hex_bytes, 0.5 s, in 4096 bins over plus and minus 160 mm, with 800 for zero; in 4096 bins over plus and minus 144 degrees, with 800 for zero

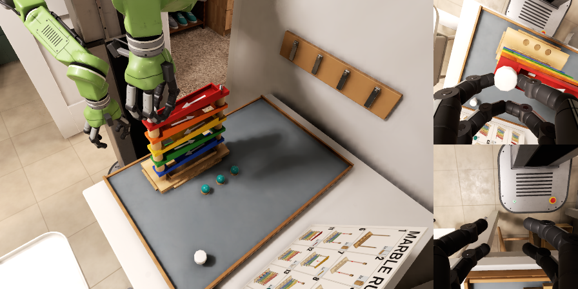R -292 636 556, -5 100 7, 79 0 62, 44, tips 18 -30 146, 18 30 147, -18 30 146, -18 -30 147. L -105 399 421, 0 100 0, 51 0 86, 21, tips 18 18 146, 18 -19 146, -18 -5 142, -18 5 141. Base. Camera 1446, 4 76 65, 100 -6 0

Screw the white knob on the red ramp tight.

7FE7FC801800800800A7580080080080080080080080080080080080082678B8027FF7FF9A9F39800800800800800800800800800800800800800800800
